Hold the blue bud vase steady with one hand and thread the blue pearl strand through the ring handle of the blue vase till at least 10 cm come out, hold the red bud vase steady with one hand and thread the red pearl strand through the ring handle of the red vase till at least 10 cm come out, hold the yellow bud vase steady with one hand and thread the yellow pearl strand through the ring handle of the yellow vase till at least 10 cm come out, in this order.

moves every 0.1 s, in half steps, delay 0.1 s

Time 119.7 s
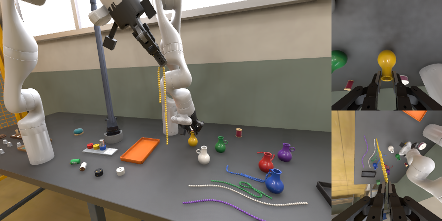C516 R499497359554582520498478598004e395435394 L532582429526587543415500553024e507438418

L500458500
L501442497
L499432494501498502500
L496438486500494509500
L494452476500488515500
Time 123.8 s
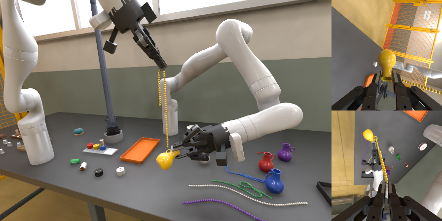C516 R499499359554582520498478598004e395435394 L507564357405530502470406483024e563478399

R500514500
R500516500
R500518500
R500524500
R500530500
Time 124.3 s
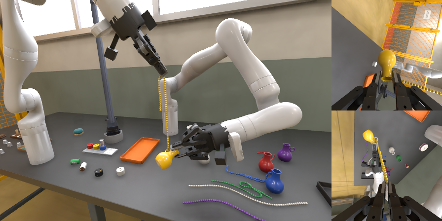C516 R498504359554582520498478597004e395435394 L506564357405530502470406483024e563477399

R498540501
R500548500
R500560500
R500568500
R500574500
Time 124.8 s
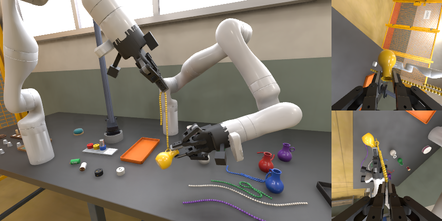C516 R499516359554582520497478598004e397436393 L506564357405530502470406483024e563477399

R499574498e517510494
R499570498
R498560501
R498540501
R499524498
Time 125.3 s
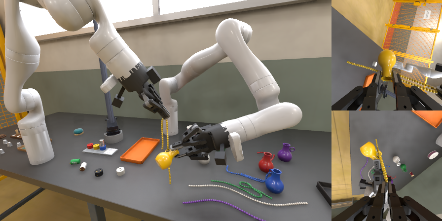C516 R499536360554582520497478597004e401439391 L506564357405530502470406483024e563477399

R500512500
hold
R500498500
hold
hold
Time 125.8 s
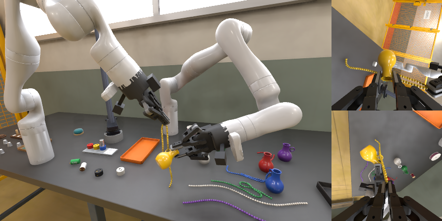C516 R498539359554582520498478598004e402439390 L506564357405530502470406483024e563477399

hold
hold
hold
hold
hold
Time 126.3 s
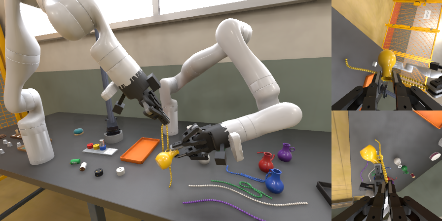C516 R498539359554582520498478598004e402439390 L506564357405530502470406483024e563477399

hold
hold
hold
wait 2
R494504505
R483508512
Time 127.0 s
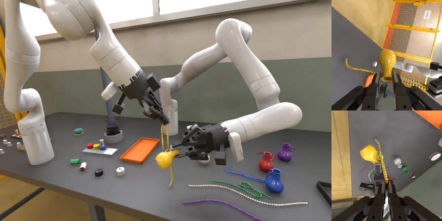C516 R498539359554582520498478598004e402439390 L506564357405530502470406483024e563477399

R472516521
R463522525
R457536530
R457548532
R463562530
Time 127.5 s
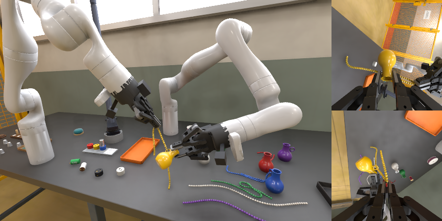C516 R490544365554582520498478598004e396436392 L506564357405530502470406483024e563477399

R472566521e510508489
R482574513e524518480
R491574509e528524470
R496564502e527524468
R500550500e523522472
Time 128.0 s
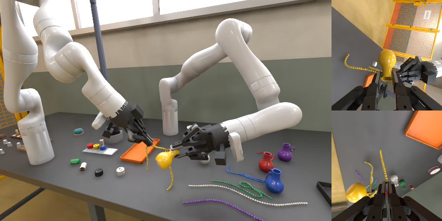C516 R484564371554582520497478598004e400439387 L506564357405530502470406483024e563477399

R502534499e517516479
R500522500500500500530e511512486
R501510497
R500504500
hold
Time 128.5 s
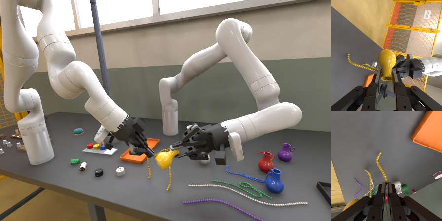C516 R484573370554582520498478597007e404443382 L506564357405530502470406483024e563477399

hold
hold
hold
hold
L499498503
